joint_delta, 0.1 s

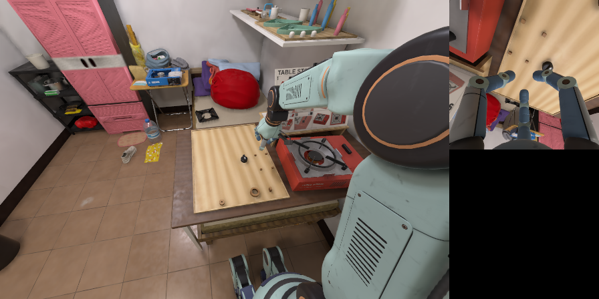R joints 8 9 105 2 42 -95, 482 -73 136, 23 -4 -97, 8 100 -2, 36, tips 0 -26 146, 22 13 146, -23 13 146. Torso joints 161. Base. Camera 58 194 610, 65 -14 -74, -21 -98 0

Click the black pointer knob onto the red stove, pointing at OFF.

R446569417493602558499i500500500m500500500 B500500500
